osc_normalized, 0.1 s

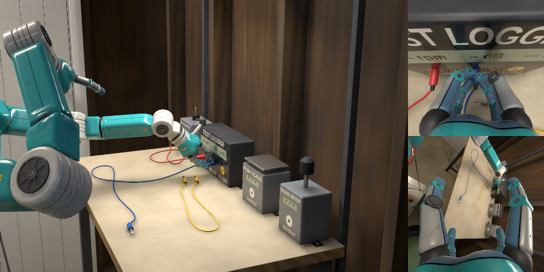R 319 -81 397, 26 74 -62, 97 -18 18, 126, tips 0 -73 123, 72 0 123, 0 72 123, -72 0 123. L 738 433 57, 72 12 -68, 59 -62 52, 3, tips 0 1 120, 6 0 122, 0 -15 121, -14 0 121. Base. Camera 375 -1260 632, 19 94 -27, 98 -20 0

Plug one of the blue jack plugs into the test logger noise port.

[0.000, 0.000, 0.000, 0.000, 0.000, 0.000, -1.00, 0.000, 0.000, 0.000, 0.000, 0.000, 0.000, 0.000, 0.000, 0.000, 0.000, 0.000, 0.000, 0.015, 0.006, 0.001, 0.000, 0.000, 0.000, 1.00, 0.000, 0.000, 0.000, 0.000, 0.000, 0.000, 0.000, 0.000, 0.000, 0.000, 0.000, 0.000, 0.000, 0.000, 0.000]
